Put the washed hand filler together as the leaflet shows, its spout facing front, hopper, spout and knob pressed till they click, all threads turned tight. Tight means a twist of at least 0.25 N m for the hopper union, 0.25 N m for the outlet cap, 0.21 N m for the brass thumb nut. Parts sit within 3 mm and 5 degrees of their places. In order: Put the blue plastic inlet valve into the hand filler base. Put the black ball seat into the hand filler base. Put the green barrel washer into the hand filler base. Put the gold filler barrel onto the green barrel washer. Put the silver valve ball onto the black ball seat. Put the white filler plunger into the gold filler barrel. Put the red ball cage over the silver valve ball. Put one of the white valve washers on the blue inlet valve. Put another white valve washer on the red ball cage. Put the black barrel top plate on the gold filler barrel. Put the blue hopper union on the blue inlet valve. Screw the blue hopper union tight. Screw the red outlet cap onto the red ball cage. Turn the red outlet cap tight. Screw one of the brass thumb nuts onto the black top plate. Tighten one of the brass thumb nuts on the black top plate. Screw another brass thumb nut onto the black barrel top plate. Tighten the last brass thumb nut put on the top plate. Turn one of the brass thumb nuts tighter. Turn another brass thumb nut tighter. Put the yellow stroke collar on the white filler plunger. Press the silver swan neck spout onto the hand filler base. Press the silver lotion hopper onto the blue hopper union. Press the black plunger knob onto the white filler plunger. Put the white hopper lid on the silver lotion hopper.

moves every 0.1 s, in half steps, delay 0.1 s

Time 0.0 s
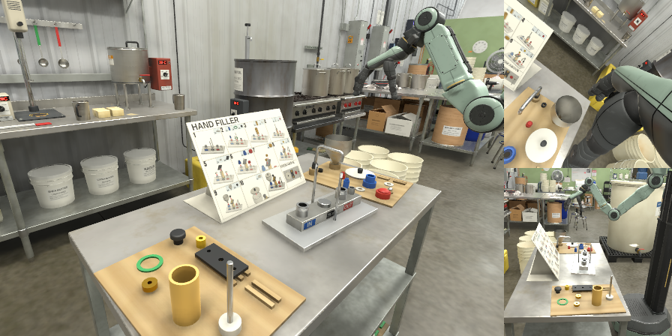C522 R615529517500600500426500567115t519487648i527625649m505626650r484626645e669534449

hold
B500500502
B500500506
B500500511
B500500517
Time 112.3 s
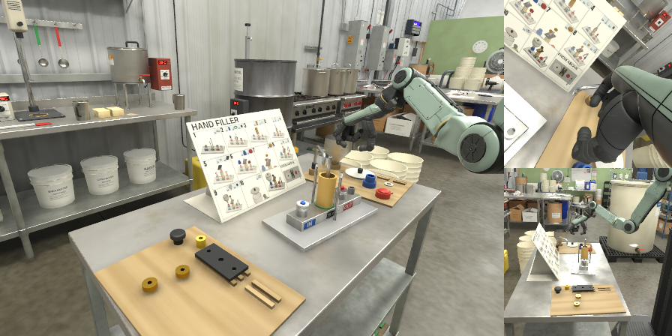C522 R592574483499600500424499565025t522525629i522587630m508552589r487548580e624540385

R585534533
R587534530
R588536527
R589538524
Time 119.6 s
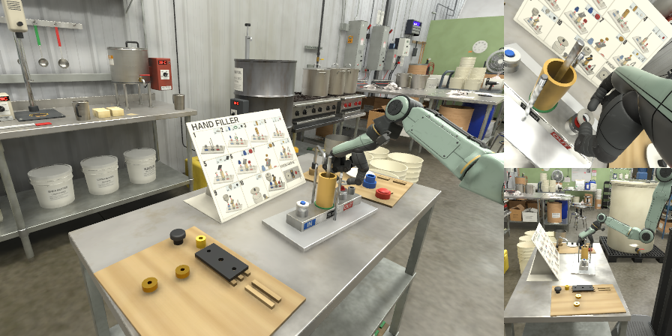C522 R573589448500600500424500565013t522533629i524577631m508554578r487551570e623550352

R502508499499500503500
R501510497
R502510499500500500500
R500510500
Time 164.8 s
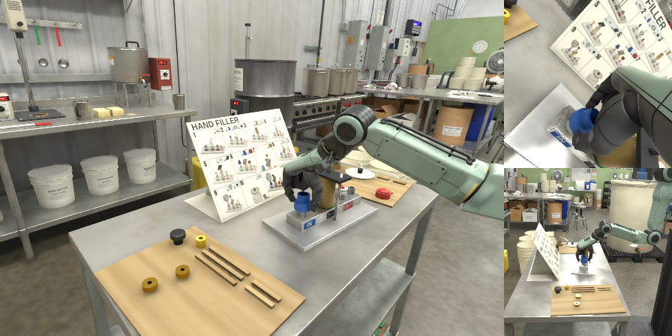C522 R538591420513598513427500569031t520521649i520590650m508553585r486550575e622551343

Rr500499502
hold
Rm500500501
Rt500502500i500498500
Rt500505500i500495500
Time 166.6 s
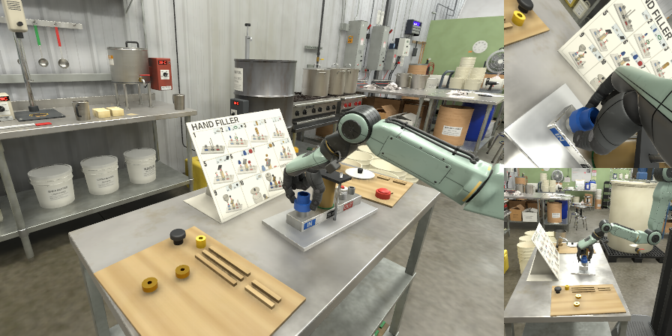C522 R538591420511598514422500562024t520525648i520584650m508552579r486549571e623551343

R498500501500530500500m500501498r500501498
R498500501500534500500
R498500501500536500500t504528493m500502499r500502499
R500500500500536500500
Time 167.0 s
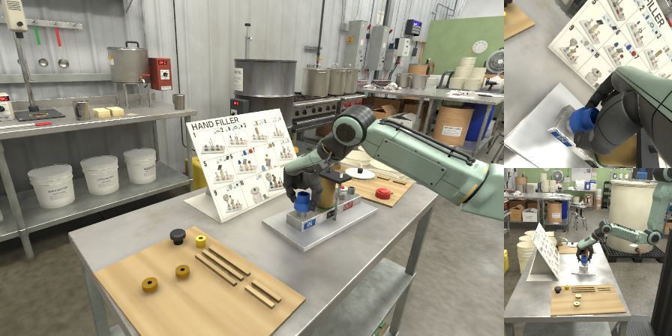C522 R538591420513598512434500575024t518525648i521584650m508553577r486550568e622551344

R498500501500534500500
R498500501500522500500
hold
hold
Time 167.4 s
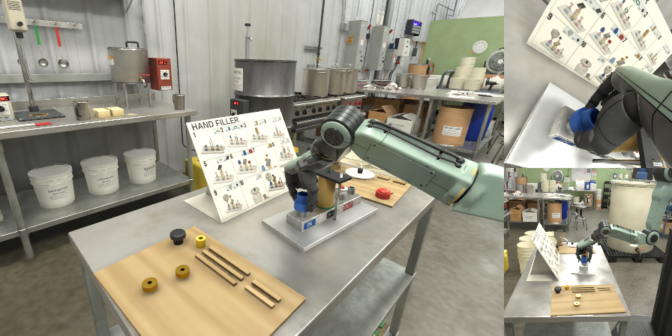C522 R538591420515598509453500588025t518525648i521584650m508554576r486552568e619550345

R500500500500510500500
R500500500500522500500t506529493m500500499
R498500501500528500500
R498500501500526500500
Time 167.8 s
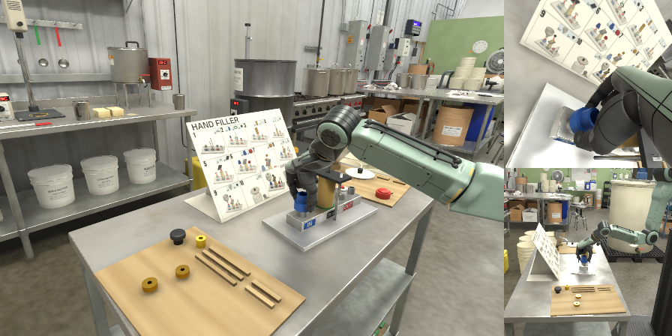C522 R538591420516598507461499592025t519525649i521584650m508554576r486552568e617550346

R498500501500516500500
hold
hold
R497500499500498500500t504521495i502481495
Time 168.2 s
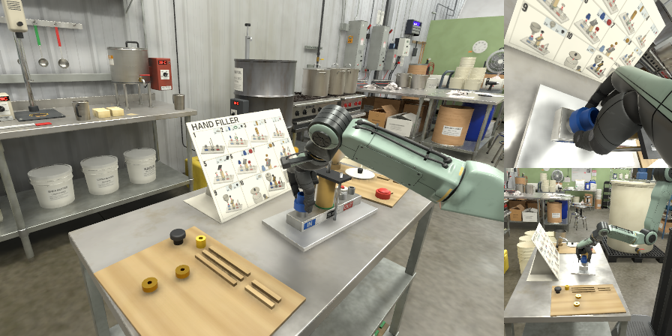C522 R538591420517598505473500596025t519525649i521584650m508554575r486552568e614550347

R497500499500496500500t501507499i500493499
R498500501500496500500t500499500i501500500
R500500500500494500500i501500500
R500500500500492500500i500501500
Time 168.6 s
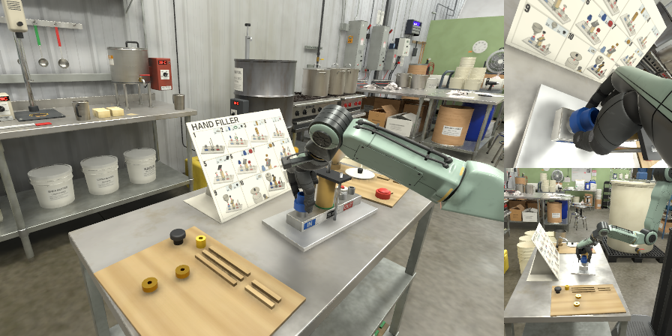C522 R538591420517598505471500596027t519523649i520585650m508554575r486552568e615550347

R500500500500490500500t500499500
R500500500500480500500t500498500i500503500
R502500499500468500500t500497500i501504500
R501500497500464500500t500497500
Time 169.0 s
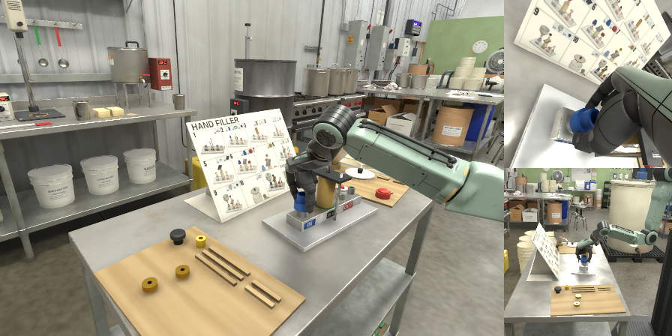C522 R538591420516598507462500592030t519521649i520587650m508554575r486552568e617550346

R501500497500464500500t500499500i500501500m500500501r500500501
R502500499500464500500t500501500i499500500m500499506r500498505
R502500499500464500500t500502500m500499507r500497508
R502500499498464501500t500502500m500500507r500497508
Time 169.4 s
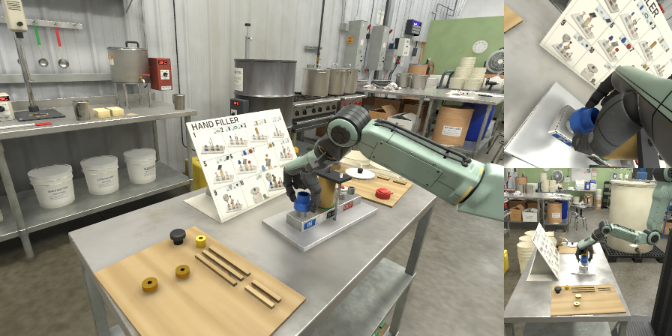C522 R538591420514598511438500578033t519520649i520590650m508554577r486551570e621551344

R502500499498468501500m499500507r500499506
R500500500501480502500t500501500m499499506
Rm500499505r500500502
Rm500500502
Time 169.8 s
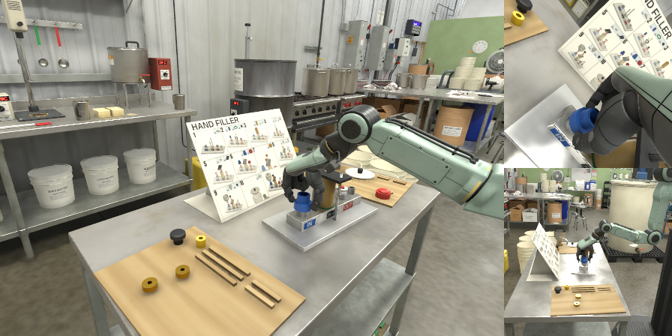C522 R538591420511598514422500562031t519521649i520590650m508553587r486548578e623551343

hold
Rt500502500i499497500m500500501
Rt500505500i500494500
Rt500501500i500494500
Ri500493500
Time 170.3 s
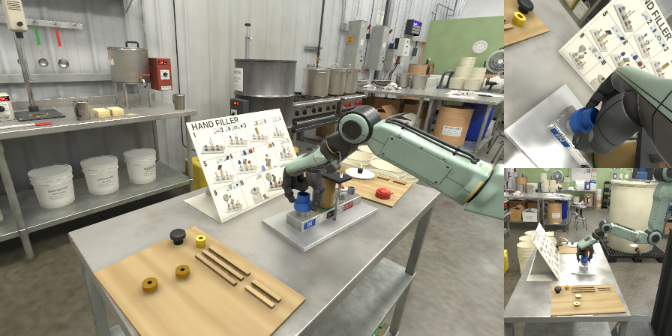C522 R538591420511598514422499562028t519523649i520587650m508552590r487548579e623551343

Rt500506499i500493499m500501499
Rt501518497i502484496m500500497r500501497
Rt502527494i504476493m500500496r500500496
Rt502529493i504474492m500500496
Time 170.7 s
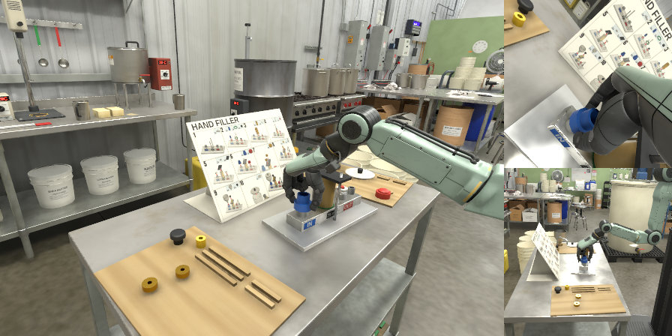C522 R538591420511598514422500562026t519524649i520584650m508552588r486549578e623551343

Rt502529493i504473492m500500496r500500497
Rm500500496r500500497
Rt503529493m500500496r500500497
Rm500500496r500501497
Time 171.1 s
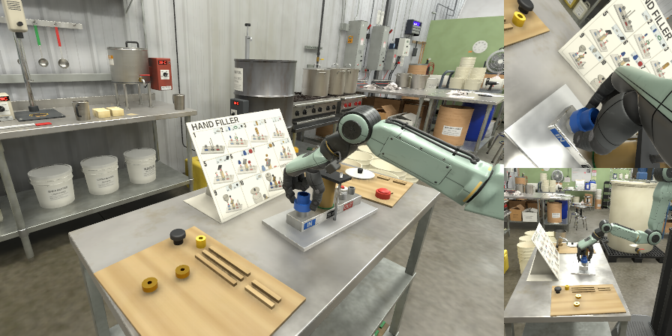C522 R538591420511598514422500562025t519524649i520584650m508552582r487549573e623551343

Rm500500496r500501497
R500500500500502500500
R500500500500516500500m500501497r500501497
R501500502500530500500
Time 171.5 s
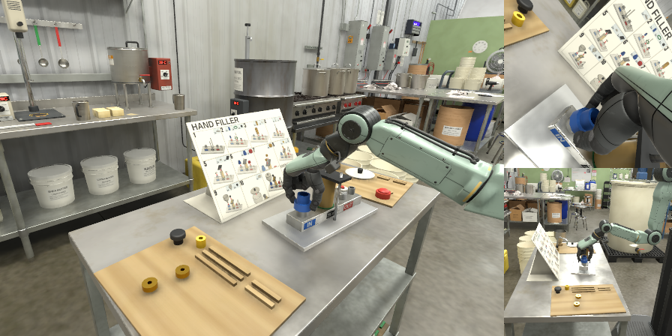C522 R538591420511598514423500564025t519524649i520584650m508552578r486550570e623551343

R501500502500536500500
R500500500500536500500m500501499r500502499
R500500500500536500500
R501500502500534500500
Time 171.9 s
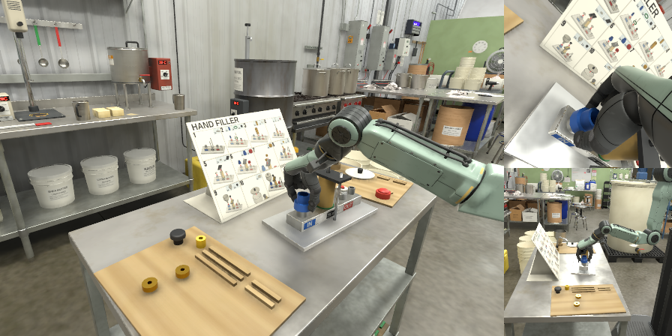C522 R538591420514598510443500582025t519525649i520584650m508554576r486552567e621551344

R500498500500520500500
R500498500
hold
hold
R500500500500512500500
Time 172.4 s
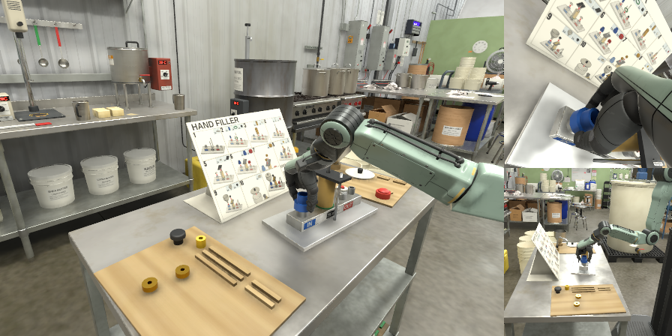C522 R538591420515598508453500588026t518525649i520584650m508554575r486552567e619550345

R500500500500524500500
R501500502502528499500
R501498502502526499500
R500498500500516500500
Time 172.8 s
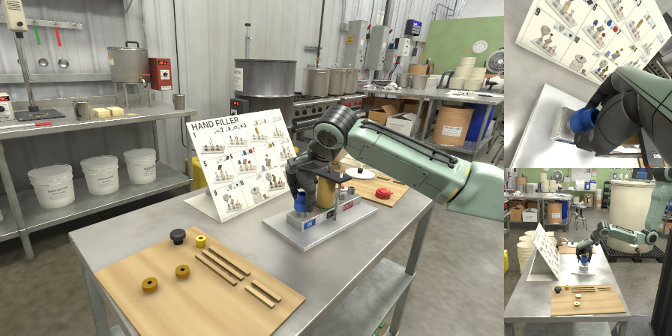C522 R538591420516598506466500594026t518525649i520584650m508554575r486552567e616550347

Rt506528493
hold
hold
Rt503515498i502486497
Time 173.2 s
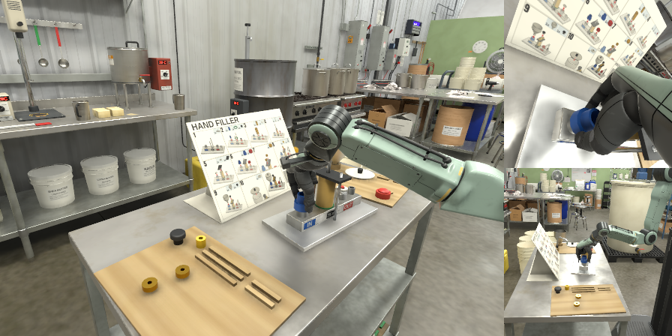C522 R538591420517598505472500596026t517525649i520584650m508554575r486552567e614550347

R502498499500500500500t499500500i500499500
R502500499500496500500i500501500
R502500499500494500500t500499500
R502500499500494500500i500500499
R500500500500490500500t500499500i499500500
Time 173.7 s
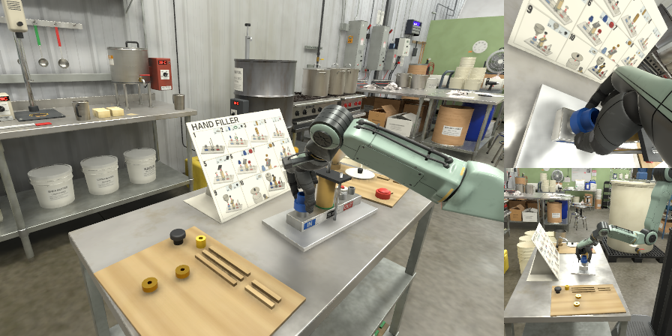C522 R538591420516598506469500595029t517523649i520586650m508554575r486552567e615550347

R500500500500480500500t500496500i500504500
R502500499500470500500t500495499i500504500
R502500499500464500500t499496499i500503500
R502498499500464500500t501501500m500499506r500498505
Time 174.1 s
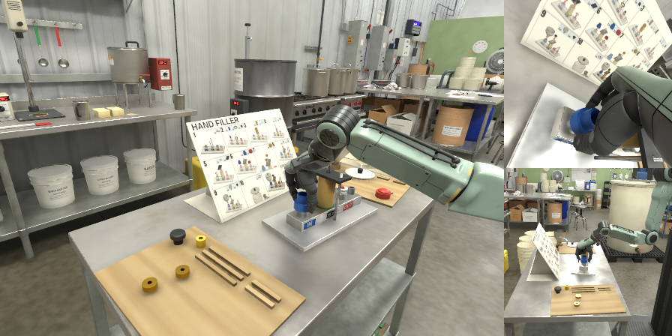C522 R538591420516598508456500590034t517519649i520589650m508554575r486552567e618550346

R502500499500464500500t502504501m500498509r500496508
R499500498500464500500m500498509r500497508
R500500500500464500500m500500507r500499506
R502500499499466503500t501501500m500500505r500500504
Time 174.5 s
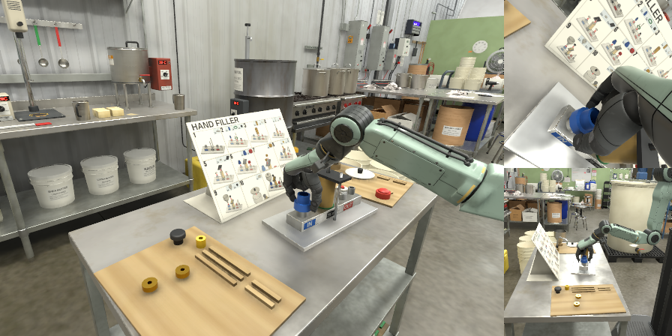C522 R538591420514598512432500574031t518521649i519590650m508552584r487548575e622551344

R502500499499480503500r500500503
hold
hold
Rt500502500i500497500
